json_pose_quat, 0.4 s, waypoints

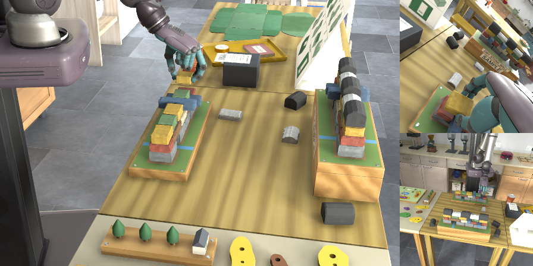R 390 13 116, 0 0 -100, 97 -26 0, 32, tips 15 23 124, 23 70 125, 7 70 125, -10 43 56, -22 42 51. Base. Camera 332 -1174 627, 7 87 -49, 100 -8 0
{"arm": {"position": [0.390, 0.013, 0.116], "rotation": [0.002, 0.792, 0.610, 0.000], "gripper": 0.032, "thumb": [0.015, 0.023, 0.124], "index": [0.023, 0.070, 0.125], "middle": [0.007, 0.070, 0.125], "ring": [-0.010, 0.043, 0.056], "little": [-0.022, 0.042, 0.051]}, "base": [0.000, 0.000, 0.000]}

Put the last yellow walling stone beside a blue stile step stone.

{"arm": {"position": [0.390, 0.013, 0.105], "rotation": [0.002, 0.792, 0.610, 0.007], "gripper": 0.017, "thumb": [0.018, 0.054, 0.113], "index": [0.022, 0.054, 0.121], "middle": [0.006, 0.055, 0.119], "ring": [-0.010, 0.043, 0.055]}}
